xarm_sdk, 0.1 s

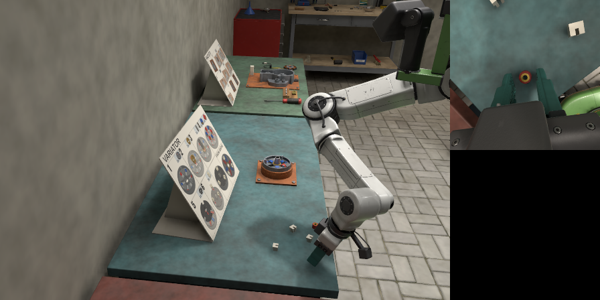R 560 346 26, 37 -6 -93, -14 -99 1, 32. Base. Camera 362 1235 799, 43 -78 -46, -87 -49 1
arm.set_servo_cartesian([560.1, 345.8, 26.4, 179.7, -21.8, -8.1])
arm.set_gripper_position(289)
base.move(0.0, 0.0, 0.0)

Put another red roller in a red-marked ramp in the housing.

arm.set_servo_cartesian([560.0, 345.8, 18.9, 179.7, -21.7, -8.1])
